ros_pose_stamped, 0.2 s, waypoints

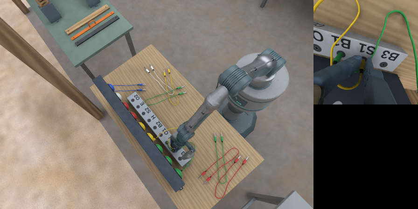R 723 8 71, 34 4 -94, 0 100 4, 12. Base. Camera 836 157 1382, -15 -33 -93, -78 61 -9
pose: {position: {x: 0.7230, y: 0.0075, z: 0.0710}, orientation: {x: 0.003, y: 0.985, z: 0.020, w: 0.170}}
gripper: {position: 0.0122}
base: {forward: 0.0000, left: 0.0000, turn_left: 0.000}

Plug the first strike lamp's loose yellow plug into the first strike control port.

pose: {position: {x: 0.7219, y: 0.0070, z: 0.0590}, orientation: {x: 0.003, y: 0.986, z: 0.021, w: 0.166}}
gripper: {position: 0.0000}
